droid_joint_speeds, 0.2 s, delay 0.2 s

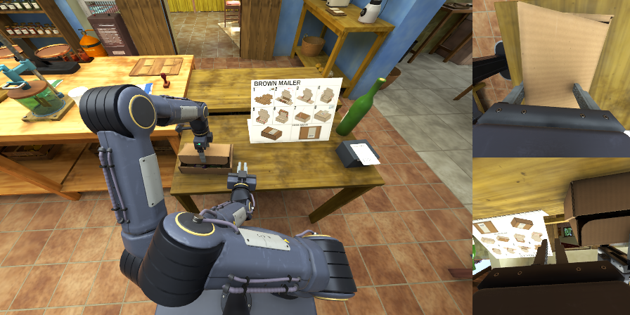R joints -90 76 -40 134 56 -47 22, 420 -11 117, 96 -3 -27, 4 100 3, 13. L joints -18 42 -16 88 -9 60 -79, 496 166 107, -11 -1 -99, 99 -1 -11, 91. Torso joints 585. Base. Head 2 54. Camera 44 4 705, 58 2 -81, 4 -100 0

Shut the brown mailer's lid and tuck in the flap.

[0.01, -0.01, -0.01, 0.00, -0.01, 0.00, 0.00, 0.69, -0.03, -0.01, -0.02, 0.04, -0.03, -0.02, 0.05, 0.02, 0.001, 0.000, 0.000, 0.00, 0.00, 0.00]
